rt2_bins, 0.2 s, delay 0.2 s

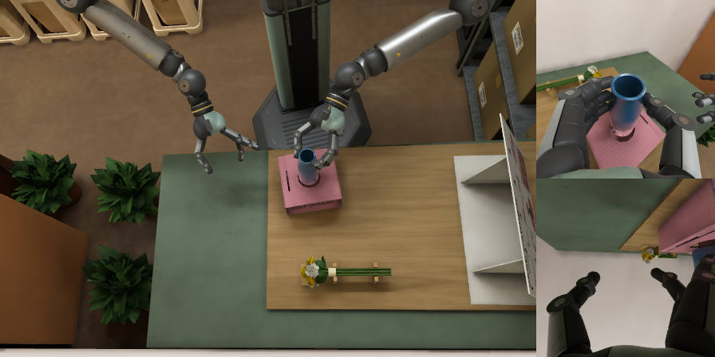R 449 -336 994, 82 13 -56, -16 99 -1, 75, tips 0 -48 145, 23 101 131, 0 45 147, -23 100 132. L 520 -108 1049, 69 -64 -35, -68 -73 0, 42, tips 0 31 144, 23 -23 146, 0 -28 147, -23 -31 147. Base. Camera 980 -184 2176, -36 -3 -93, 21 97 -11

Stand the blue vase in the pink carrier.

0 128 128 128 128 128 128 102 128 128 128 128 128 128 128 128 128 128 128 128 128 128 122 128 128 128 200 128 128 128 128 128 128 128 128 128 128 128 128 128 128 128
